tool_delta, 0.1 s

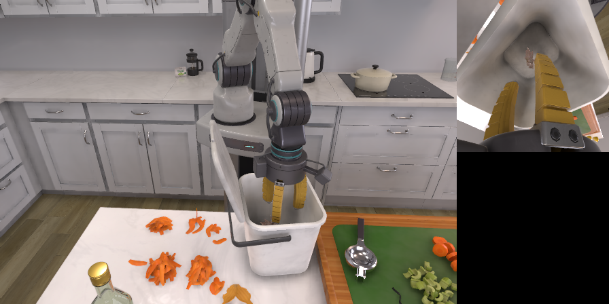R 112 467 539, 0 100 0, 36 0 93, 59. Camera 599, -1 51 86, 100 2 0

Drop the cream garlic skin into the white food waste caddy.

R501500468500500500507
